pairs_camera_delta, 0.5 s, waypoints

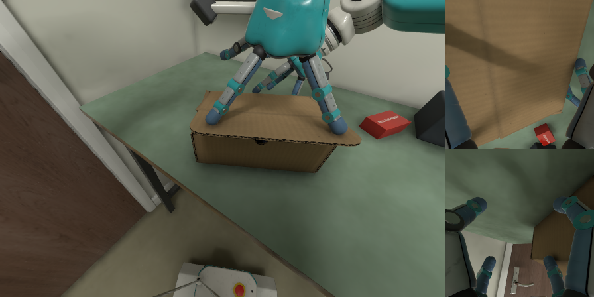R 104 -151 403, -66 45 60, -48 37 -80, 99, tips 0 -56 123, 57 0 123, 0 56 124, -56 0 123. L 69 -80 250, 2 55 83, -62 -65 44, 126, tips 0 105 99, 104 0 100, 0 -105 99, -104 0 100. Base. Head 8 48. Camera 1066, 0 -67 -74

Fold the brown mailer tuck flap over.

R: position x=+0 y=+0 z=+1 grip=+1 thumb thumb_x=+0 thumb_y=+0 thumb_z=+0 index index_x=+0 index_y=+0 index_z=+0 middle middle_x=+0 middle_y=+1 middle_z=-1 ring ring_x=+0 ring_y=+0 ring_z=+0 | L: position x=+0 y=-5 z=+6 rotation rx=+3.3 ry=+0.1 rz=-0.1 thumb thumb_x=+0 thumb_y=+0 thumb_z=+0 index index_x=+3 index_y=+0 index_z=-4 middle middle_x=+0 middle_y=-2 middle_z=-3 ring ring_x=-2 ring_y=+0 ring_z=-1 | base forward=+0 left=+0 turn_left=+0.0 | head pan=+0.1 tilt=+0.0
